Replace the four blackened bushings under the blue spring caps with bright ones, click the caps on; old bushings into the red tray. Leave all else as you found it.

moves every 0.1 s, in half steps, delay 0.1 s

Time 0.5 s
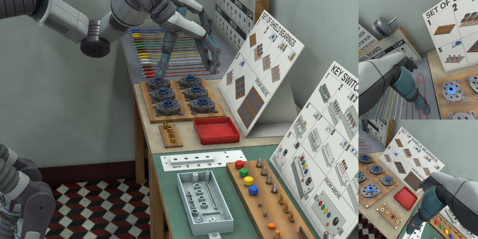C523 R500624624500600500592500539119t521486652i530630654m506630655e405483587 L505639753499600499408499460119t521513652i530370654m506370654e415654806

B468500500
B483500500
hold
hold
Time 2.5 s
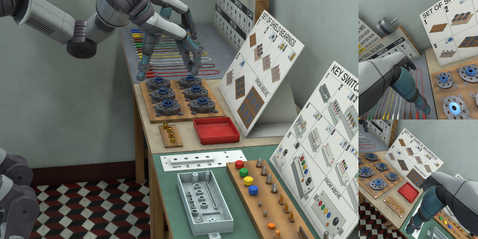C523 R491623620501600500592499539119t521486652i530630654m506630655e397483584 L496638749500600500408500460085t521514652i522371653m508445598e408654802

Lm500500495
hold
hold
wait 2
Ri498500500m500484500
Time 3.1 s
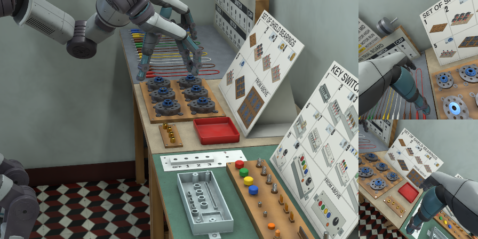C523 R491623620501600500592499539119t521486652i530630654m506630655e397483584 L496638749500600500408500460086t521514652i522371653m508445593e408654802

Ri495500500m500452488
Ri493500499m502432459
Ri494500499m503445442
Rm503474454
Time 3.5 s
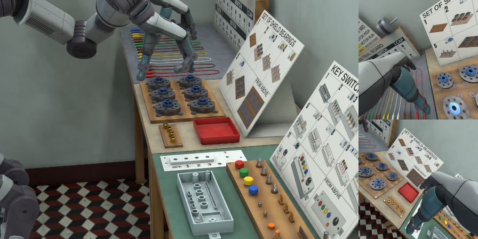C523 R491623620501600500592499539092t521486652i524629653m506568628e397483584 L496638749500600500408500460086t521514652i522371653m508445593e408654802

hold
Rm500499494
Rm500500498
hold
hold
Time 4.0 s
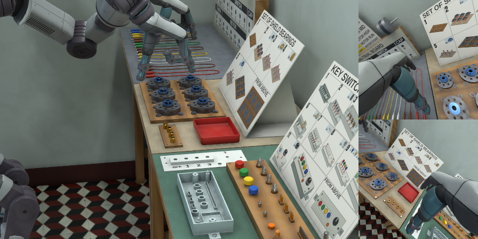C523 R491623620501600500592499539085t521486652i522629653m509555593e397483584 L496638749500600500408500460086t521514652i522371653m508445593e408654802

hold
R501506517500490500500t500502500i500491502 L505504496500514500500t500498500i500509502
R500512538498482501500t500505501i500489502 L508506491500526500500t500495501i500512502
R501520561498478501500t500508501 L512510490500532500500t500492501i500514501
R502524578498478501500t500509501 L516512487500532500500t500491501i500511500
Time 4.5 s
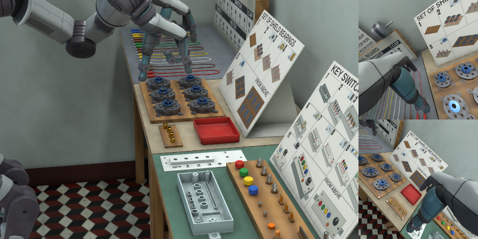C523 R491624625500600499588500547077t522490653i522620654m509555593e400484584 L497638748499600500404500472077t522510653i522381654m508445593e407654803

R503528590501478502500t500504501i500497501 L519516485499532498500t500490500i500510500
R503530596501478502500t500507501i500492501m500500498 L520518481499532498500t500490500i500510498
R502530598500478500500t499500500i499500500m500499500 L524522478499534498500t500489500i500511493
R501530600500478500500t500505500i500497500m500500499 L524524475497534500500t500489500i501511487
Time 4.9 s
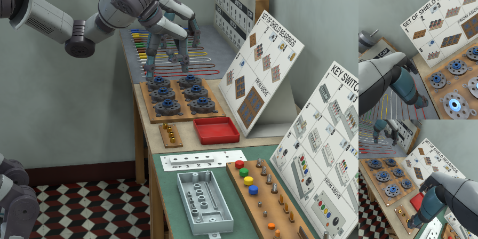C523 R492630644499600498579502561066t522498654i522614655m509555592e413488585 L501642744500600501400500495057t522498653i522396653m508445593e406654805

R501530600500478500500t500499499i500505499m500500501 L525528474497532500500t500490497i502509484
R502530598501478502500 L525530474499532498500t501489490i503509488
R504530600501478502500 L525532477499532498500t502489483i502509494
R504530600501478502500t500499500 L522534480499532498500t502491483i502510498
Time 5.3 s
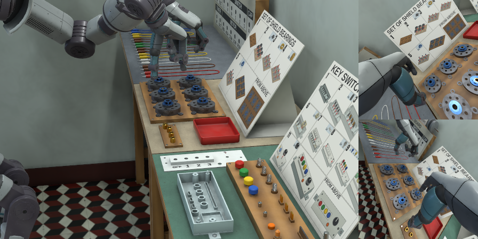C523 R492637665498600497569503573067t521498653i522618655m509554593e429492592 L506648739500600501402499519035t523483647i525409636m508445593e406654804

R505532599500478500500 L517534483499532498500t501492490i501505500
R506534596502478499500 L514534489497532500500t500491496i500504500
R507540595503478500500 L509532492497532500500t500491499
R511542589503478500500 L506528495499532498500t500493499i500502500
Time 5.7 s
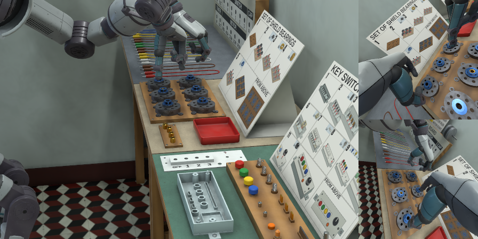C523 R494645689498600496554505584068t521498653i522618654m509554593e450500607 L510656735500600500410499545018t524470634i526417635m508445593e405654804

R512544578501478502500 L503524497499534498500t500498500
R512542562501478502500 L501522502500534500500t500499500
R511536545500478500500 L498516501498532501500t500502500i500501500
R510526528502480499500 L500512500497528500500t501498499i501504499m500500498
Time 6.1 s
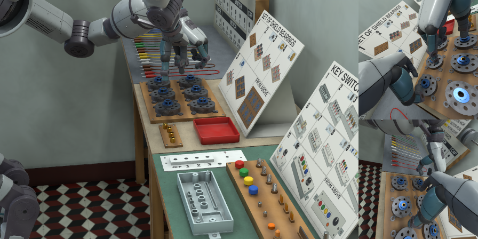C523 R496654703498600495540506592068t521498653i522618654m509554593e462507619 L510661735500600501424500565015t524467633i526418635m508445593e405653806

R507514515502488499500 L499506498499518498500t500498500i499500500m501500500
Lt500497499i500502499m500500499
Lt500499500i500498500m500500501
hold
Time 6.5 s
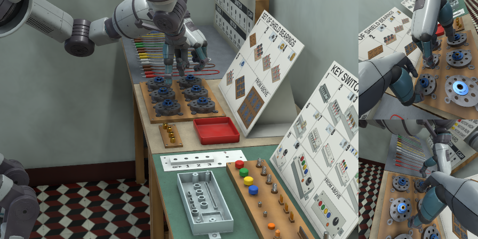C523 R497656705498600495535505594068t521498653i522618654m509554593e464510620 L510661735501600500430500571012t524465633i526420635m508445592e405653806

L500502500
R506504508 L499508496
R511508514 L496514488
R512512518e515520503 L493518485
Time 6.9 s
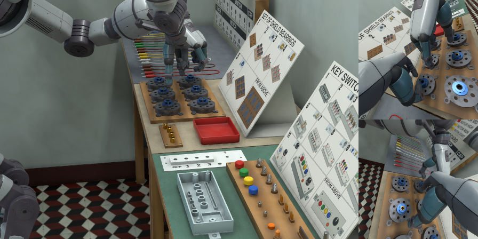C523 R498657706499600495535505594068t521498653i522618654m509554593e465511621 L510663734501600500429500571013t524465633i526418635m508445593e404654806

R512522521e523536494 L497520490
R513538523 L499524496500500503500
R511542517 L500520497
R505534506
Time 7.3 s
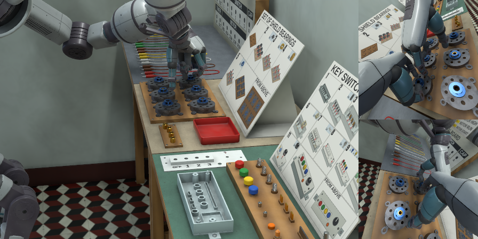C523 R500663710498600494535506594068t521498653i522618654m509554593e471519621 L509667732499600500429499571013t524465633i526418635m508445593e404656805

R501516502
Lt500499500
Lt500496500i500504500
R500508500498500501500
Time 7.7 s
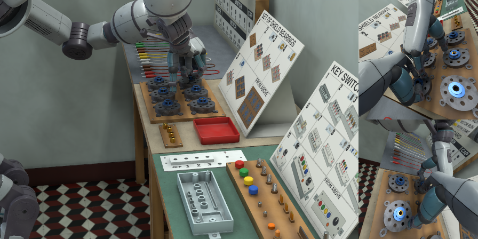C523 R500664710499600496535504594069t521498653i521619654m509554593e472523617 L509667732499600500429500571012t524464633i526418635m508445593e404656805

Ri500499501 Li500504500
Ri500499501 Lt500503500i501504500
Li501504500
Li501504500
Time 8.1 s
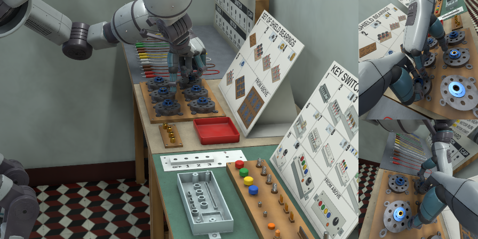C523 R500664710499600497535503594068t521498653i521618655m509554593e472524616 L509667732499600500429500571008t524463633i527424635m508445593e404656805

Lt500501500i499500500
Ri501499500 Lt500496499i500502499m500500499
Lt500495499i500503499m500501496
Ri501500499 Lt500495499
Lt500496499i500504498m500500496
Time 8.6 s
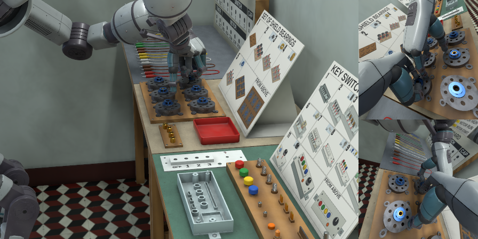C523 R500664710499600497535503594068t521498653i521618655m509554593e472524615 L509667732499600500429500571006t524462632i527426635m508445592e404656805

Ri501499500 Lt500495499i501505498m500500496
Li501506498m500500496
Lt500494498m500500496
L501502502t500493498i501508497m500500496
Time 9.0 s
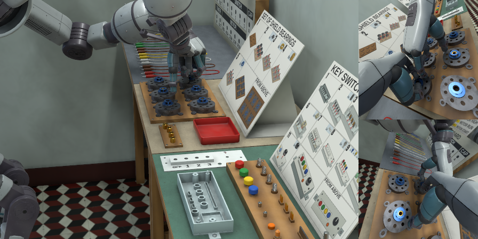C523 R500664710499600497535503594068t521498653i521619654m509554593e472524616 L509667732499600500429500571006t524462633i527426635m508446586e404656805

Lt501492497m500500496
Lt501491497i502509496m500499497
L501500502t501490496m500499498
Ri501498501 L501498502i502510495
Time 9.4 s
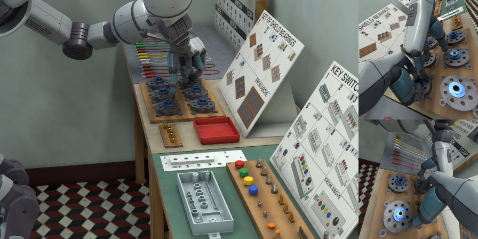C523 R500664710499600497535503594068t521498653i521619654m509554593e472524616 L509667732499600500429500571006t524461633i527426636m508445581e404656805

L501496502t501489496i502511495m500499499
L501494502
L501492502
L500490500
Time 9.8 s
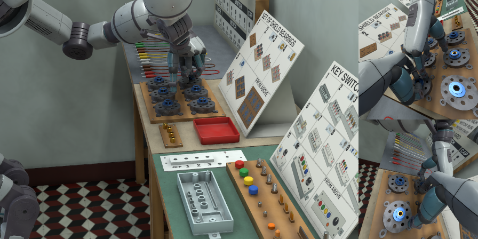C523 R500664711499600497535503594068t521498653i522619655m509554593e472524615 L509667732499600500429499571006t524461634i527426637m508444580e404656805

L500488500t501490495i501510494m500500499
L500488500t501493497i501507496m500500498e503490507
L499482508t501495497i501506497
R499506498t500502500i500498500 L495474522
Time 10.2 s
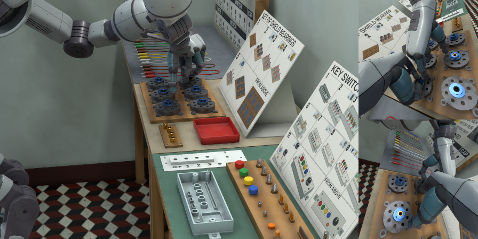C523 R500664710499600497535503594069t521498653i522619655m509554593e472524616 L509664733500600500429500571006t524461634i527426636m508444578e404654806

R499500498497504503500t500505500i500495500 L487476547
R499490498498508501500t500508500i500492500 L480486570
R501478502499510498500t500510500i500489500 L474494583
R502468506499510498500t500510499i500490499e489490483 L472496587
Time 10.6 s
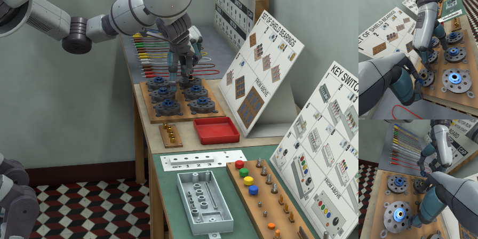C523 R500663710498600497538504592059t522504653i522612655m509554593e472524614 L506660744500600500429500571006t524462634i527426636m508444578e401652812

R509468518500510500500t500510494i500489493e495498491 L475498580
R519474533502510499500t501511487i501490488e505514493 L478500572m500500501
R525488544502510499500t502510483i502491484e518538493 L484504554
R529498549502510499500i503492487e527560489 L490502539
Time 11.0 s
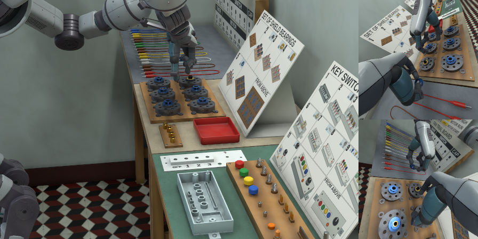C523 R503657715499600497545503589037t522519644i522597645m509554593e471524612 L500659760500600500429500571006t524462634i527426636m508444578e392651821

R529504546503512500500t501506492i502491493e530572489 L494502521
R524504540504512499500t500508497i501490498e524566485 L498500507
R519504533503510497500t500510498i501489500e521562488
R515502529503510497500t500508500i500495500e516546495 L500498500
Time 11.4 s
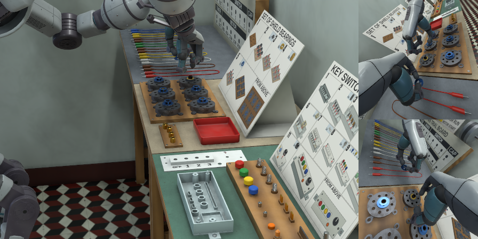C523 R508658725499600499552502585022t524528634i525585635m509554593e476536610 L499660764499600500429500571006t524462634i527426636m508444579e389651824

R516502523503510497500i501495500e513532503
R511502517503510497500t500506500i500497500
R506500511502508499500t500496499i500498499
Rt501500498i501495498m500500498
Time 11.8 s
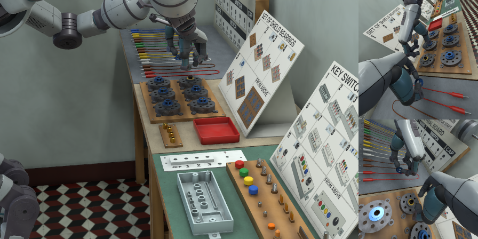C523 R511658729500600500559500581011t524535633i526579635m509554593e479544611 L499659764499600500429500571006t524462634i527426636m508444579e390651824

Rt500499500i500499500m499500500
Rt500503501m500500501
Rt500504501m500500501
R498502501t500501500i500499500
R495508507i500500501 Lt501495498i500505497
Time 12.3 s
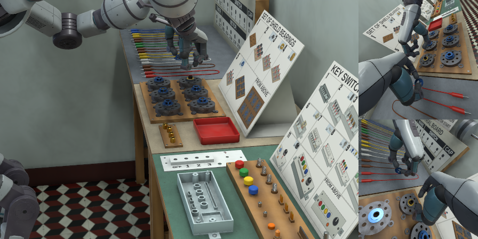C523 R511658729500600500559500581010t524536634i526578635m508554593e480544611 L499659764499600500429500571006t524462634i527426636m508444579e390651824

R489516514t500500499i500499500
R490528516t500502500i500501500 Li501504498m500501501
R493538511t500503500 Lt501496498i501504498m500501502
R498536504
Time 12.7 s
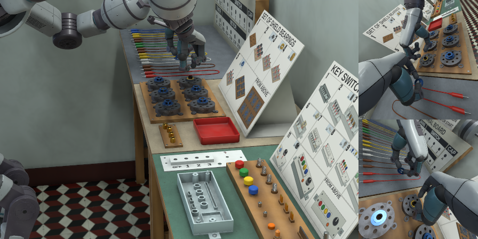C523 R510661732500600500559500581009t524537633i526577635m508554593e481546613 L499659764499600500429500571006t524462634i527426636m508444579e390651824

R498528501t500501500 Lm500500502
R500516500
hold
hold
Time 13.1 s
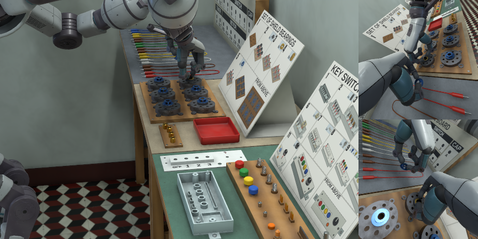C523 R509667732500600500559500581007t524539633i526578635m508554593e483551614 L499659764499600500429500571006t524462634i527426636m508445582e390651824

Ri500499500 Lm500500501
Rt500504500i501495500
hold
Rt500504500i501495500
Rt500503500i500495500
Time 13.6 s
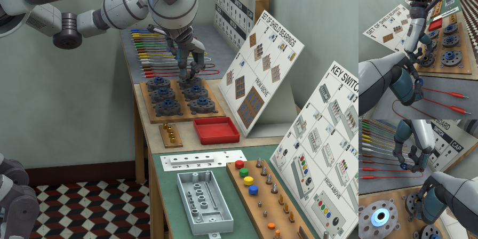C523 R509667732500600500559500581002t524542633i527574635m508554593e483551614 L499659764499600500429500571006t524462634i527426636m508445582e390651824

Rt500498500i500495500
Rt500499499i500499499
Rt500502498i500498498m500500498
Rt501506497i501497497m500499496
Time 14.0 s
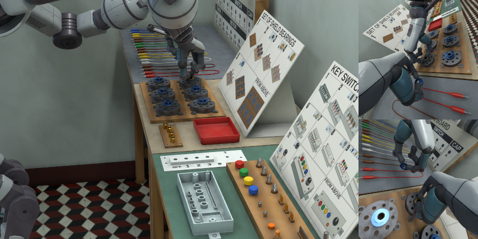C523 R509667732500600500559500581001t524541633i527571636m508554593e483551614 L499659764499600500429500571006t524462634i527426636m508445582e390651824

Rt501506498i501495498
Rt501507498m500500496
Rm500500496
Ri501494497m500500496
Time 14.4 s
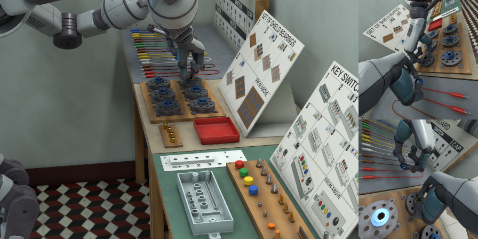C523 R509667732500600500559500581000t524542633i527571636m509554589e483551614 L499659764499600500429500571006t524462634i527426636m508445582e390651824

Rm500500496
hold
Rm500500496
R500498500
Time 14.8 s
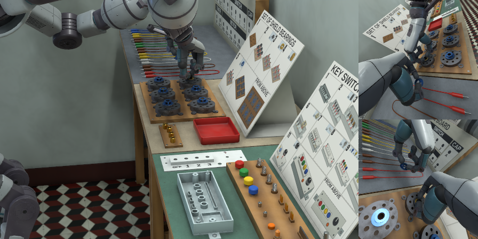C523 R509667732500600500559500581000t525542633i527572636m509554584e483551614 L499659764499600500429500571006t524462634i527426636m508445582e390651824

R500494500m500500497
R500488500i501493496m500501498
R500484500
R501478494t500506497m500502498
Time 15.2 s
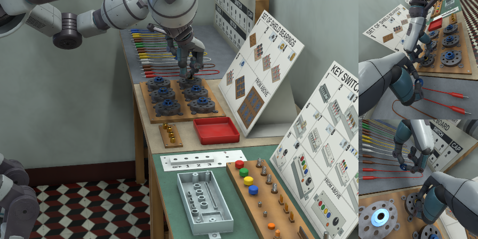C523 R509665732500600500559500581000t525542633i527572636m509555580e482549614 L499659764499600500429500571006t524462634i527426636m508445583e390651824

R502472483i501494497
R509472454t500504498i501496498
R515480423t500503499m500499502
R520488404
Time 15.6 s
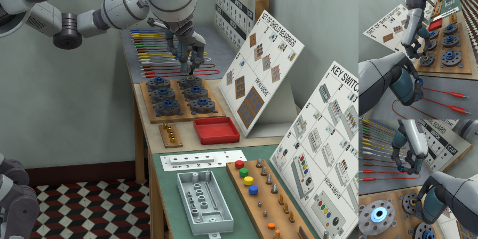C523 R510661728500600500559500581001t524542633i527572636m509556578e480546610 L499659764499600500429500571006t524462634i527426636m508445583e390651824

R522496394m500499503e458496416
R523500391t500504498e455496418
R521502390t500505498m500501500
R521500393i501495497m500501498
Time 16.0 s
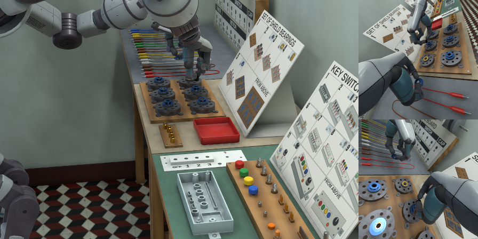C523 R515659706500600501559499581001t524542634i527571636m509555581e471544591 L499659764499600500429500571006t524462634i527426636m508445583e390651824

R523500391t501506497i501494497
R523500391t501507497
R524500390e447506435
R524500390m500500499e444526427
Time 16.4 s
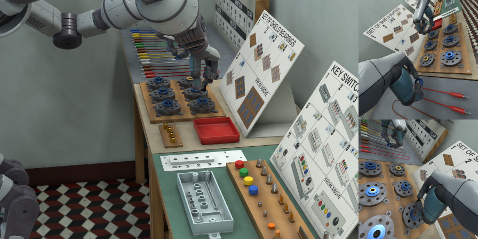C523 R520659680500600501559499581001t524542634i527571636m509556579e456543573 L499659764499600500429500571006t524462634i527426636m508445583e389651824

R524502390
R524502390
R523500389
R523506391
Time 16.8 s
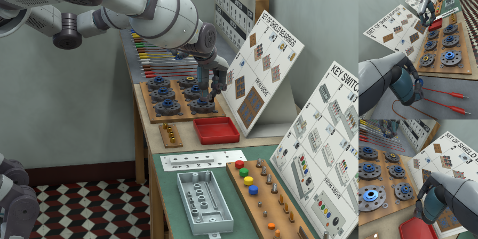C523 R524660660500600501559499581001t524542634i527571636m509556579e446553560 L499659764499600500429500571006t524462634i527426636m508445583e390651824

R522514394
R519536418
R513558446
R507562474
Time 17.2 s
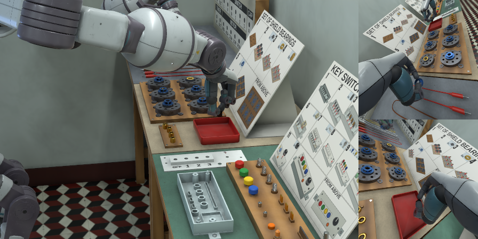C523 R528665637500600501559499581001t524542634i527571636m509556578e434572547 L499659763499600500429500571006t524462634i527426636m508445583e390651824

R504548492t501505498i501495498
R502528499499500498500t500502499i500498499
Rt500499500i500501500
hold
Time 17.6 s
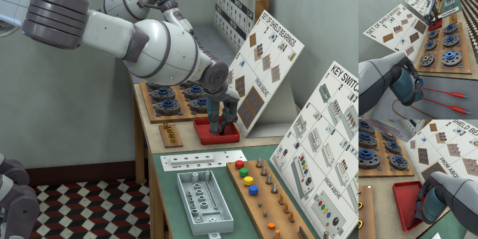C523 R529674635500600500559500581001t524542634i527571636m509556578e436570549 L499659764499600500429500571006t524462634i527426636m508445583e390651824

Rt500499500i500501500
Rt500497500i499504500m500499504
Rt500496500i499506500m500498508
Rt500498500m500498509
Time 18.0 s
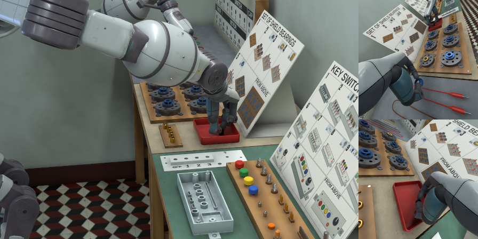C523 R529674635500600500559500581004t524540634i527574636m509555581e436570549 L499659764499600500429500571006t524462634i527426636m508445583e390651824

Rm500500509
Rm500501506
Rm500501504
Rm500500502
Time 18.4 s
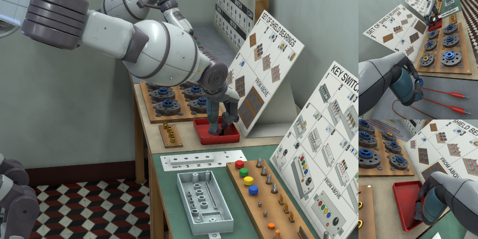C523 R529673635500600500559500581007t524539633i526578636m509554591e436570549 L499659764499600500429500571006t524462634i527426636m508445583e390651824

hold
hold
R498484501
R493468501
R473458504500492500500
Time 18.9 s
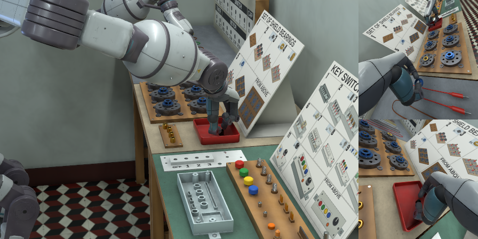C523 R529671635500600500559500581007t524539634i526578636m509554592e434572547 L499659764499600500429500571006t524462634i527426636m508445583e390651824

R449462510500484500500
R426476516500482500500e428636468
R410492516501482502500
R405504516500480503500
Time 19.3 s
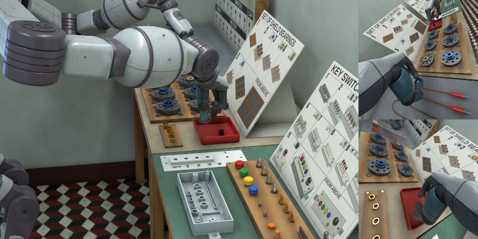C523 R520665637501600500552499586007t524539634i526578636m509554592e423591542 L499659764499600500429500571006t524462634i527426636m508445583e390651824

R409506517498480501500
R417504516498480501500
R428504512500480503500
R446502510501480502500
